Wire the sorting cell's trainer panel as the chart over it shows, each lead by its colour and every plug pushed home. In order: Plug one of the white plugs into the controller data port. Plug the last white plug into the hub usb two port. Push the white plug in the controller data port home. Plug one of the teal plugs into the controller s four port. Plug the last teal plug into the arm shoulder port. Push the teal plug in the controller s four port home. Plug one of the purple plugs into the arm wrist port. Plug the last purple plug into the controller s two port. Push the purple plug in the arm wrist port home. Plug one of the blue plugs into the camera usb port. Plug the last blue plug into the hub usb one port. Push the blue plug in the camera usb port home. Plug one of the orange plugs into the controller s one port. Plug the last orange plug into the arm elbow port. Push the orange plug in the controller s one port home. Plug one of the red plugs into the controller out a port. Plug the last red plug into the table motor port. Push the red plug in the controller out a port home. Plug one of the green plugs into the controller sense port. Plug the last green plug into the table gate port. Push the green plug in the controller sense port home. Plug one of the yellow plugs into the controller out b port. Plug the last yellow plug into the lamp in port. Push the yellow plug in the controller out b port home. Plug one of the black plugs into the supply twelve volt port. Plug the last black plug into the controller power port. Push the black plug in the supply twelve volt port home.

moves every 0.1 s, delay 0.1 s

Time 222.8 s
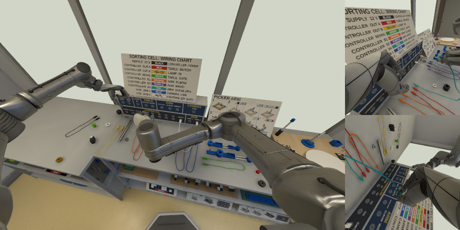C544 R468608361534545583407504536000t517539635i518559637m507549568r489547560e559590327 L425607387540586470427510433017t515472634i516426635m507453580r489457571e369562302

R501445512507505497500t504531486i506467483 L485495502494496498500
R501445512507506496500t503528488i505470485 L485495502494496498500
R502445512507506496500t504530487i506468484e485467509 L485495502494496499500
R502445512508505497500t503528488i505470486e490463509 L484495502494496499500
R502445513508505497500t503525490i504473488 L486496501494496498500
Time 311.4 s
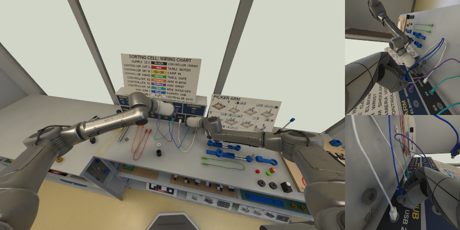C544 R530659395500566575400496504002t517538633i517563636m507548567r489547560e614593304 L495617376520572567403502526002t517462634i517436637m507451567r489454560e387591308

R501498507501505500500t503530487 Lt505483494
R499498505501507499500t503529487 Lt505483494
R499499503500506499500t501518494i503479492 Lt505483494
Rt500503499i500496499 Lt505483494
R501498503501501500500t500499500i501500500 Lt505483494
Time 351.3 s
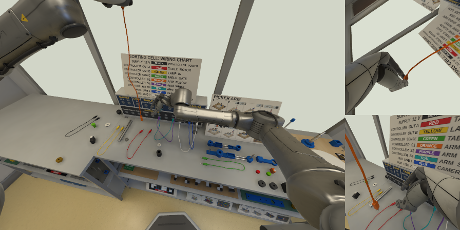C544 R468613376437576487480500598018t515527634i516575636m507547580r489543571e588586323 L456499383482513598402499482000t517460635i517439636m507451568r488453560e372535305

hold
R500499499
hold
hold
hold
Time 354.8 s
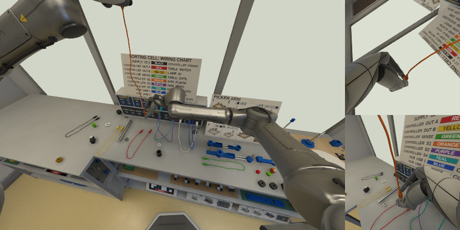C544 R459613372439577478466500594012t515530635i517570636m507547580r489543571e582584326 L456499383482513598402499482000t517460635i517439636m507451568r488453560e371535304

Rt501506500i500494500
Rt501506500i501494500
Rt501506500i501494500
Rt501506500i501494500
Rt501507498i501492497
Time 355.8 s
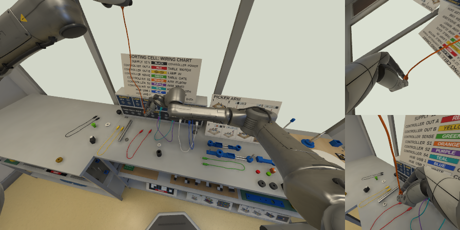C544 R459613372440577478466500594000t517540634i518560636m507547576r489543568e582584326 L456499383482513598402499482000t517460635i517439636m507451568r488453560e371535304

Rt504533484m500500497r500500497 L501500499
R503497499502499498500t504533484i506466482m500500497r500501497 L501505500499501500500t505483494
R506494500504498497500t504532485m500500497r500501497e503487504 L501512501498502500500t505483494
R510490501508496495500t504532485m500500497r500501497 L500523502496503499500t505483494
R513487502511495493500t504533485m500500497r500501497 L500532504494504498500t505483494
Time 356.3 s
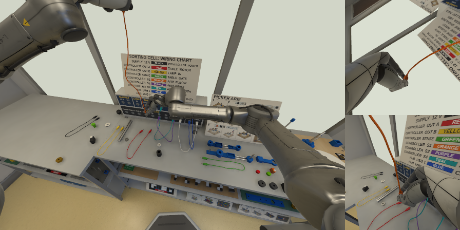C544 R461612372443580481463496593000t517540634i518560636m507547571r489545563e583580327 L456504384485516598401499485000t517460635i517439636m507451568r488453560e370538304

R515485503513493491500t504533484m500500497 L500539506493504498500t505483494
R516484503514493490500t504533484m500501498r500501499 L500542507492505498500t505483494
R517483503515493489500t504533484m500501498r500501499 L499544507492505498500t505483494
R517484503515492490500t504533485 L499544507492505498500t505483494
R517484502515492490500t504533485 L499544506492505498500t505483494
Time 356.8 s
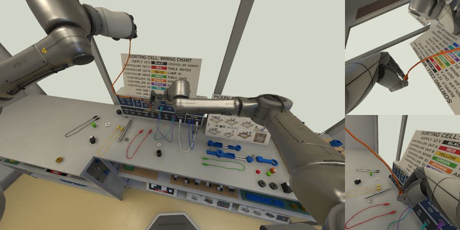C544 R469605375459591495452482586000t517540634i518560636m507548568r489546560e587571328 L455525387492528596400501492000t517460635i517439636m507451568r488453560e367547301

R518484503515493490500t504533485 L500545507492506498500t505483494
R517484503515493490500t504533484 L500544507492506498500t505483494
R517485503514492490500t504533484 L499544507492505498500t505483494
R517485502514492490500t504533484 L499544506492505498500t505483494
R517485500515493490500t504533484e509479498 L500544505492505498500t505483494
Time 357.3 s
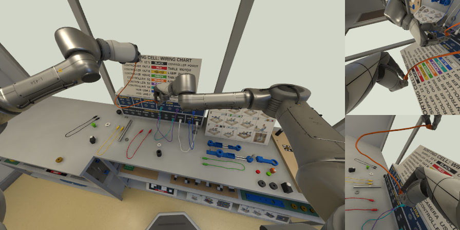C544 R478598378475595516436471572000t517540634i518560636m507548568r489546560e593560328 L455549392503542591400504501000t517460635i517439636m507451568r488453560e364556298

R518485499515493490500t504533484 L500543504492505498500t505483494
R518485496515493489500t504533484 L499544502492505498500t505483494
R518486495514493490500t504533484 L499544500492505498500t505483494
R517486494514492490500t504533485 L499545499492505498500t505483494
R517486494514492490500t504533485 L500544499492505498500t505483494
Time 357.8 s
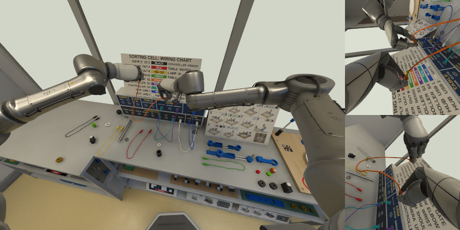C544 R488591378489591539423467554000t517540634i518560636m507548568r489546560e599551326 L454573393512554583401509509000t517460635i517439636m507451568r488453560e363562295

R518486494515493490500t504533485 L500544499492505498500t505483494
R518487494515493490500t504533484 L500543499492505498500t505481493i504519492
R518487494515493490500t504533484 L499544499492505498500t505483494i503517493
R518487494514493490500t504533484 L499544499491505498500t505480493i503521492
R518488494514493490500t504533484 L499544499491505498500t505481493
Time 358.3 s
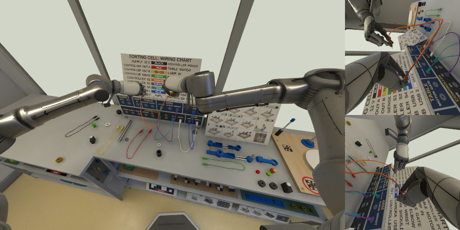C544 R497583376498579561411471535000t517540634i518560636m507548568r489546560e607545321 L454597393522564573402515517000t517460634i518439636m507451568r488453560e363567294

R517491495514493490500t504533484 L500544499492505498500t505480493
R516496495513493491500t504533485 L499545499493505498500t505481493i504520492m500500499
R513510496509495493500t504533485e511506493 L500548499495504499500t505483494i503518493
R508525497506497496500t504533485e506520497 L500550499496502499500t505484494
R504540499503499498500t504533484e501533500 L500553499t505483495e514530500
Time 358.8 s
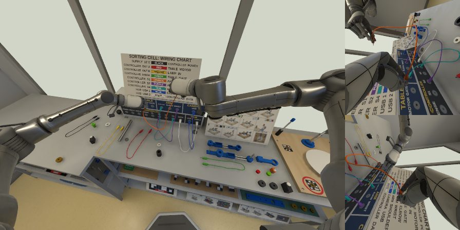C544 R505583375501563577404479518000t517540634i518560636m507548568r489546560e614545316 L454623393530572562405521522000t517460635i517439636m507451567r488453560e368581296

R502549499t505533484e498542501 L500553499t505483494e516528499
R501550499t505533484e497542499 L501551501t505481493i503519492m500500501e518528500
R501545498t505533484 L501547503t506478492i504522491e520529502
R500531498t505533485 L502536508t506475490i505525489e522523507
R500518499t505533485 L503528513t506472488i506529486e524517511
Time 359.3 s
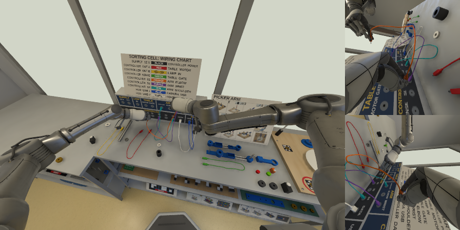C544 R505607375502563578404480518000t517540634i518560636m507548568r489546560e613564315 L454650395531572562405521522000t517460635i518439636m507451568r488453560e377597295

R500507499t505533485 L504519517t507469486i506532484
Rt505533485 L504514518t507466484i507534482
Rt505533484 L504509515
Rt505533484 L503506509
R500499498t505533484 L501502504t507469486i507532484
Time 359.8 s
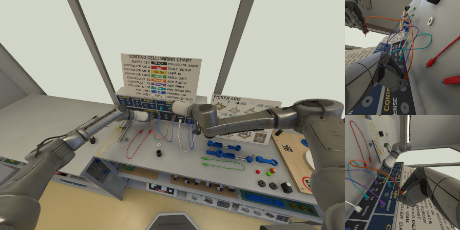C544 R505609375501563578404480518000t517540634i518560636m507548568r489546560e613566315 L456658403531572562405521522000t517460634i517439636m507451568r488453560e387601301

Rt505533484 Lt506477491i505525489m500500499r500500499
Rt505533485 Lt505484494i503517493
Rt505533485 Lt505484494
Rt505533485 Lt505484494
Rt505533485 Lt505483494r500500501
Rt505533484 L500498499t505483495
Rt505533484 Lt505483495
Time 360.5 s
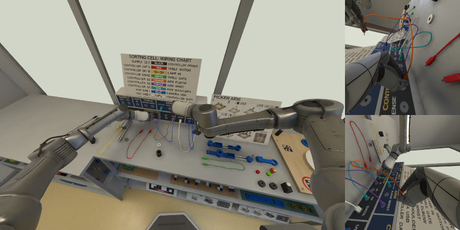C544 R505609375501563578404480518000t517540634i518560636m507548568r489546560e613566315 L456658403530572562405521522000t517460634i517439636m507451567r488453559e388601301

Rt505533484 L500498499t505483495
Rt505533485 Lt505483494
Rt505533485 Lt505483494
Rt505533485 Lt505483494
Rt505533485 Lt505483494
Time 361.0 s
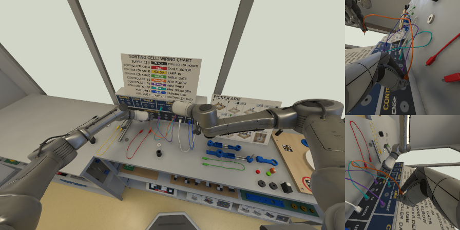C544 R505609375501563578404480518000t517540634i518560636m507548568r489546560e613566315 L456658403530572562405521522000t517460635i517439636m507451567r488453560e388601301

Rt505533484 Lt505483494
Rt505533484 Lt505483494
Rt505533484 L500499501501501500500t505483494
Rt505533485 L501499505503502500500t505483494
Rt505533485 L502500507t505483494
Rt505533485 L502500506502501500500t505483494
Rt505533485 L502499505t505483494
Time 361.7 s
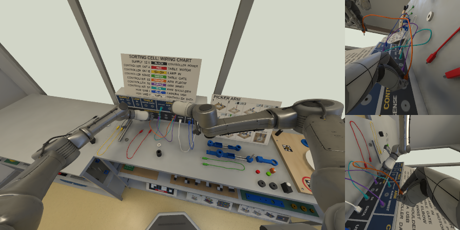C544 R505609375501563578404480518000t517540634i518560636m507548568r489546560e613566315 L456658406532571563405521524000t517460635i517439636m507451567r488453560e391602303

Rt505533485 L501498504t505483494
Rt505533484 L501499504t506480493i504521492m500500501
Rt505533484 L501500504t506477491i505524490
Rt505533484 Lt506474489i504528487
Rt505533485 Lt506471487i505531485
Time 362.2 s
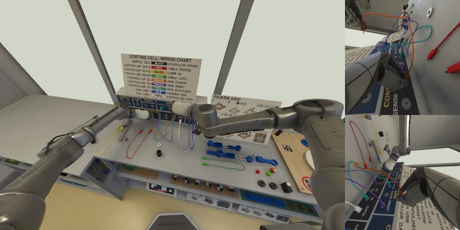C544 R505609375501563578404480518000t517540634i518560636m507548568r489546560e613566315 L457658408532570564405521525000t517460635i517439636m507451568r488453560e393602305

Rt505533485 Lt507468485i507533483
Rt505533485 Lt507467484i507535482
Rt505533485
Rt505533485
Rt505533484
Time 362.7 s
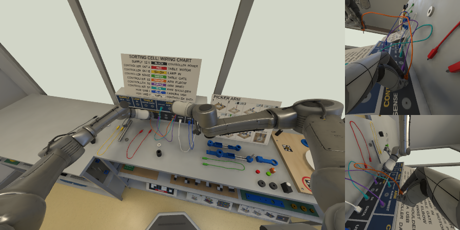C544 R505609375501563578404480518000t517540634i518560636m507548568r489546560e613566315 L457658408532570564405520525000t517459634i517439636m507451568r488453560e393602305

Rt505533484 L501499501
Rt505533485 L501499502
Rt505533485 L501499504
Rt505533485 L501499505
Rt505533485 L501499505
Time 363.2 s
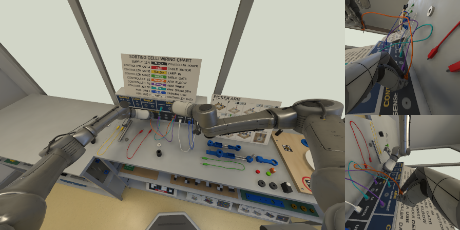C544 R505609375501563578404480518000t517540634i518560636m507548568r489546560e613566316 L457658409532570563405521525000t517459634i517438636m507451568r488453560e394602306

Rt505533485
Rt505533485
Rt505533485 L501499502
Rt505533485 L501499501t505477491i505526489
Rt505533485 Lt501493498i501508498
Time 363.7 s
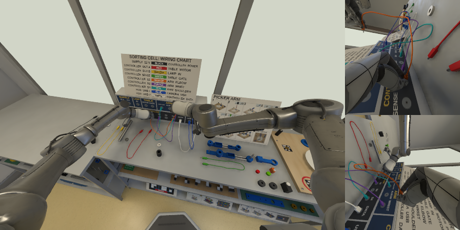C544 R505609375501563578404480518000t517540634i518560636m507548568r489546560e613566316 L457658409532570563405521525000t517459634i517438636m507451568r488453560e394602306

Rt505533485 Lt500501500i500499500
Rt505533485
Rt505533485 Lt500501500
Rt505533485 L501498500i500500499
Rt505533485 Lt500503499i500497499
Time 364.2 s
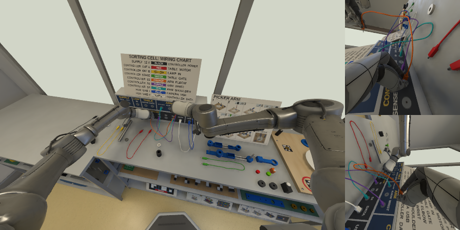C544 R505610375501563578404480518000t517540634i518560636m507548568r489546560e613566315 L457658409532570564405520525001t517461635i517436636m507451568r488453560e394602305

Rt505533485 Lt499505499i499494499m500500502r500502503
Rt505533485 Lt499506500i499496500m500501507r501503507
Rt505533485 Lt500503500i500499500m500501505r501503507
Rt505533485 L500499498m499501507r500502507
Rt505533485 L500501496500499500500t500499500i500502500m499501506
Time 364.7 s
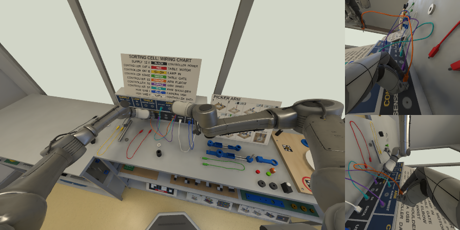C544 R505609375501563578404480518000t517540634i518560636m507548568r489546560e613566315 L457658409532570564405520525008t516466634i517432636m507453574r489456568e394602305

Rt505533485 L500502494500498500500i500503500m500500506r500500503
Rt505533485 L500501495t500497501i500505500m500500503
Rt505533485 Lt501496501i501506500
Rt505533485 Lt501496500i501506500
Rt505533485 Lt501494500
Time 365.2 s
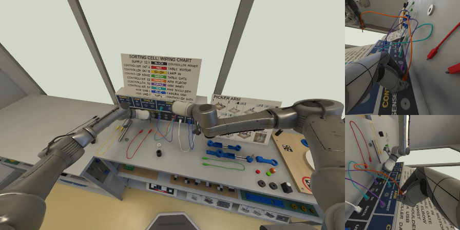C544 R505609375501563578404480518000t517540634i518560636m507548568r489546560e613566315 L457659408531570564405520523002t516463635i517437636m507453580r489456571e393602304

Rt505533485 Lt500498499i500502499
Rt505533485 Lt501486495i502515494m500500499r500500499
Rt505533485 Lt503474489i505527488m500500496r500500497
Rt505533485 Lt504467484i507533482
Rt505533485 L500499501500502500500t504468485m500500497r500500497
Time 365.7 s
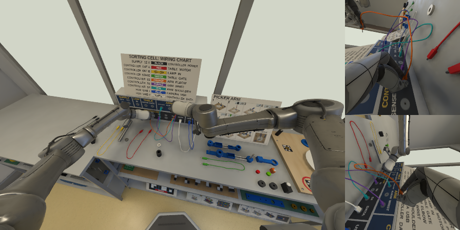C544 R505609375501563578404480518000t517540634i518560636m507548568r489546560e613566315 L457659408531570564405521523000t517461634i517440635m507453578r489456569e393602304

Rt505533485 L500499504501504500500t504468485i507532483m500500497r500500497
Rt505533485 L499499506501506500500t503468485m500500497r500500497
Rt505533485 L500499507501506500500t503469485m500500497r500500497
Rt505533485 L500499508501505500500t503469486m500500497r500499497
Rt505533485 L500499508502504500500t503470486m500500497r500499497
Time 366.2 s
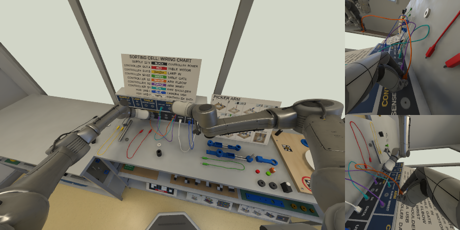C544 R505609375501563578404480518000t517540634i518560636m507548568r489546560e613566316 L457659410537570561408521532000t517459633i517439636m507453573r489456564e398602309

Rt505533485 L501498508502504500500t504470486m500500497r500499497
Rt505533485 L501498508502503500500t504470486m500500497r500499498
Rt505533485 L501498508501503500500t504470486m500499497
Rt505533485 L502499507501502500500t503470486r500498499
Rt505533485 L502498506501499500500t503470486
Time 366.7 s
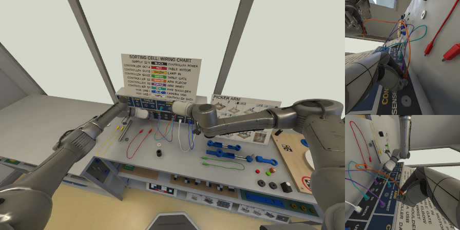C544 R505609375501563578404480518000t517540634i518560636m507548568r489546560e613566316 L457659411541569560410520538000t517458633i517438636m507452568r489454561e402600312

Rt505533485 L503498506500497500500t503471486
Rt505533485 L502498504500495500500t503471486
Rt505533485 L502498502500495500500t502479491i505525489
Rt505533485 Lt500494498i501508498
Rt506533485 Lt500501500i500499500
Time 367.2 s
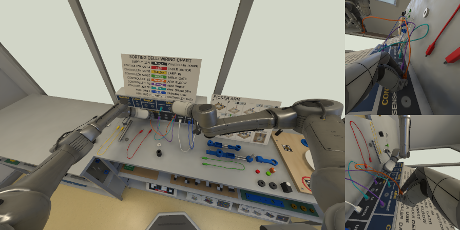C544 R505609375501563578404480518000t517540634i518560636m507548568r489546560e613566316 L457659411538570561408521533000t517458633i517437636m507451568r489453560e400601309

Rt506533485 L502498502501499500500
Rt506533485 L502498502t500501500i500500499
Rt506533485 L502498501t500501500i500500499
Rt506533485 Lt499504500i499498499
Rt506533485 Lt498510501i499494500m500500502r500502504
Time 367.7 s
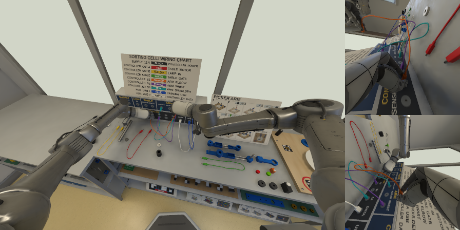C544 R505609375501563578404480518000t517540634i518560636m507548568r489546560e613566315 L457659411537569562408520532000t517459632i517434636m507452568r489453560e399602309

Rt506533485 Lt497516501i499490499m500500505r500501505
Rt506533485 Lt497518502i500493500m500501504r500501506
Rt506533485 Lt497519503i500497500m500501507r500501506
Rt506533485 Lt497519503m500500505
Rt506533485 L499498502500499500500t497519503i500501500m500499504r500502504e502495503
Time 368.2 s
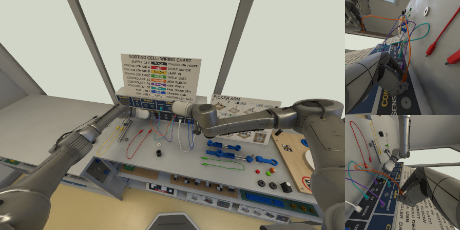C544 R505609375501563578404480518000t517540634i518560636m507548568r489546560e613566316 L457659410537569562408520533011t516466632i516425635m507453575r489455568e399602309

Rt506533485 L499498500499494501500t497519503m500500502
Rt506533485 L500498498499491501500t497518502i500501500m500500502
Rt506533485 L501498498500493500500t497516502
Rt506533485 Lt498510501m500500502
Rt506533485 Lt499504500
